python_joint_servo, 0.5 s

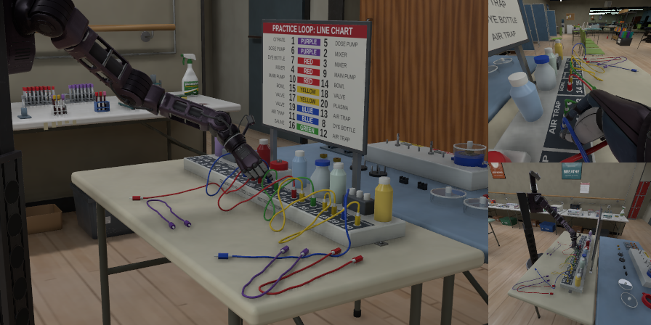R joints 45 19 100 53 -84 -32 105, 308 -668 71, 39 -49 -78, -86 -49 -12, 1, tips 10 29 105, 17 47 106, 5 38 53, -8 36 47, -18 35 43. Torso joints 747. Base. Camera -1444 -1085 526, 94 26 -22, 27 -96 0
arm.servo_j([0.781, 0.325, 1.751, 0.930, -1.469, -0.559, 1.833])
arm.gripper.move(0.001)
arm.move_thumb(0.010, 0.029, 0.105)
arm.move_index(0.017, 0.047, 0.106)
arm.move_middle(0.005, 0.038, 0.053)
arm.move_ring(-0.008, 0.036, 0.047)
arm.move_little(-0.018, 0.035, 0.043)
torso.move(0.747)
base.move(0.000, 0.000, 0.000)

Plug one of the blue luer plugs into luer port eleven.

arm.servo_j([0.811, 0.375, 1.816, 0.903, -1.373, -0.588, 1.693])
arm.gripper.move(0.000)
arm.move_thumb(0.014, 0.044, 0.100)
arm.move_index(0.017, 0.032, 0.100)
arm.move_ring(-0.008, 0.035, 0.048)
arm.move_little(-0.018, 0.034, 0.044)
